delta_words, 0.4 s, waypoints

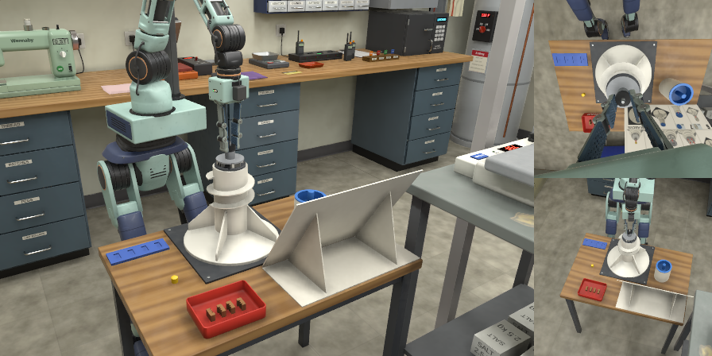R -98 426 1215, -1 100 0, 69 1 72, 29. Base. Camera 737, 1 40 92, 100 -1 0

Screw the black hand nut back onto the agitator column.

R up 1 tipaway 0 open 16 B500500500
